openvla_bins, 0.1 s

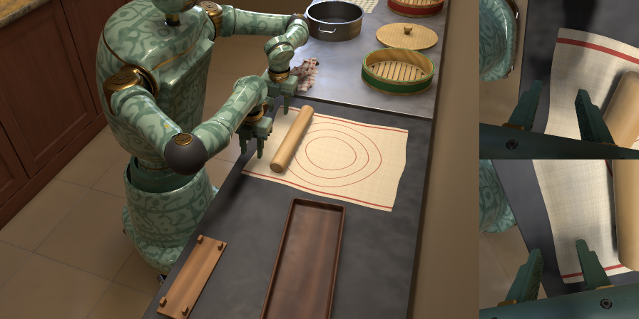R 36 -23 1277, 4 75 66, 91 24 -33, 40. L 128 -165 1429, 5 75 66, 92 23 -33, 40. Base. Camera 865, -5 -75 -66

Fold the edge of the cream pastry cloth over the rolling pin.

129 132 131 128 128 128 86 129 132 131 128 128 128 87 128 128 128
